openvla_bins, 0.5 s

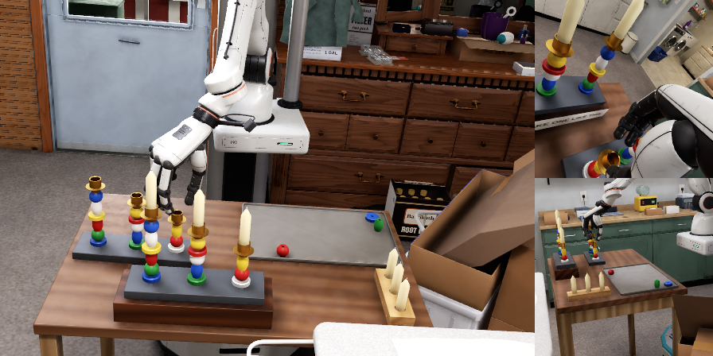R -208 54 1449, -11 89 43, -75 21 -63, 41, tips 21 35 177, 34 98 179, 8 98 178, -14 57 94, -30 55 84. Camera 874, 8 -89 -45

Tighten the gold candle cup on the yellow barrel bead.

127 137 135 128 127 128 77 128 128 128 128 128 128 128 128 128 128 128 128 128 128 128
